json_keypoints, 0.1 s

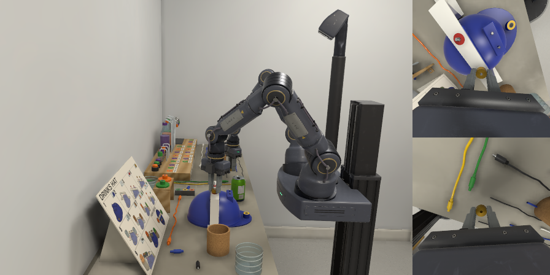R 377 -366 69, 1 0 -100, 50 -86 0, 25. L 460 158 144, 1 1 -100, -82 58 0, 24. Base. Camera 437 1487 648, 4 -98 -22, -100 -5 2
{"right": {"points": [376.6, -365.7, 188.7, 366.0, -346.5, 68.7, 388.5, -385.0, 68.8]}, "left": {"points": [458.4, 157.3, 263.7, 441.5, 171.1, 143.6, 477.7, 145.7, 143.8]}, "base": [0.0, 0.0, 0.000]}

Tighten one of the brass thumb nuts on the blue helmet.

{"right": {"points": [376.4, -365.9, 188.8, 372.0, -357.3, 68.7, 382.2, -374.7, 68.8]}, "left": {"points": [458.4, 156.9, 263.2, 454.2, 167.1, 143.3, 463.3, 148.8, 143.2]}, "base": [0.0, -0.1, 0.000]}
